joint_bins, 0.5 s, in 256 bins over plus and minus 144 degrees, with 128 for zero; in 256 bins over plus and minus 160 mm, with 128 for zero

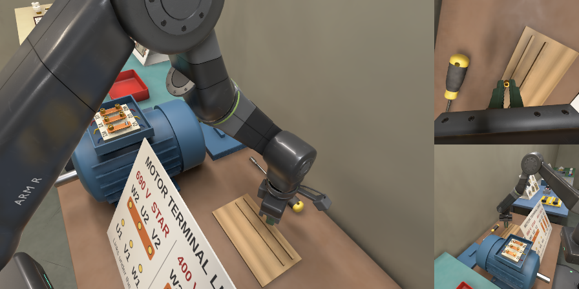R joints 9 63 75 0 42 -113, 610 -150 47, 0 0 -100, -97 -25 0, 9. Torso joints 496. Base. Camera 270 -278 629, 52 49 -70, 69 -72 1

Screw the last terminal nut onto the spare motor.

125 122 133 128 130 124 1 128 128 128 128
